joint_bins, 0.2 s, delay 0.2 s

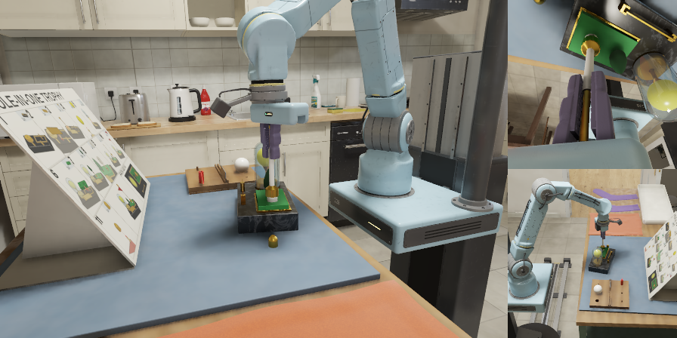R joints -33 22 -9 102 -12 66 159, 487 216 152, 0 3 -100, 42 -91 -3, 9. Torso joints 494. Base. Camera 669 756 279, -26 -93 -27, -96 28 -4

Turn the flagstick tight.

129 128 128 128 128 128 127 83 128 128 128 128
